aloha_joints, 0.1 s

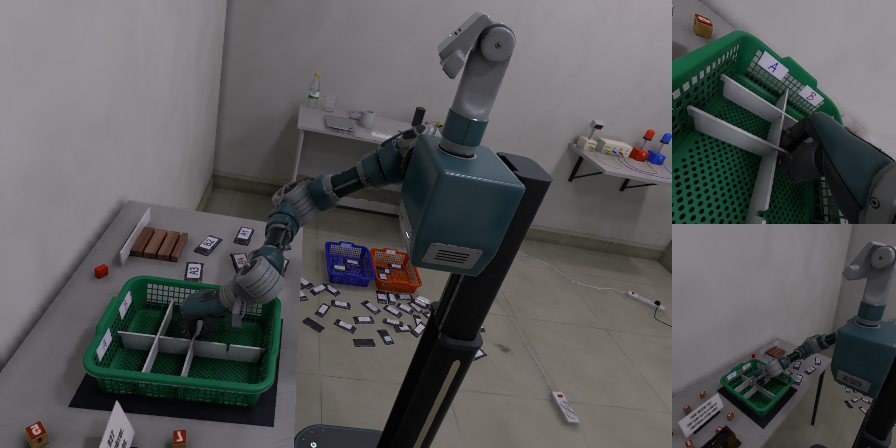R joints 50 12 -85 97 10 -93 90, 494 89 33, 7 -4 -100, 99 -15 7, 0, tips 13 40 123, 24 51 125, 5 54 124, -10 43 55, -22 42 51. Torso joints 766. Base. Camera 371 823 784, -13 -86 -49, -98 4 21
[0.873, 0.211, -1.484, 1.687, 0.166, -1.617, 1.569, 0.00, 0.013, 0.040, 0.123, 0.024, 0.051, 0.125, 0.005, 0.054, 0.124, -0.010, 0.043, 0.055, -0.022, 0.042, 0.051, 0.766, 0.000, 0.000, 0.000]

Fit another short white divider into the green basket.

[0.872, 0.214, -1.481, 1.691, 0.169, -1.623, 1.566, 0.00, 0.013, 0.039, 0.123, 0.023, 0.052, 0.125, 0.007, 0.055, 0.124, -0.010, 0.044, 0.055, -0.022, 0.042, 0.050, 0.765, 0.000, 0.000, 0.000]
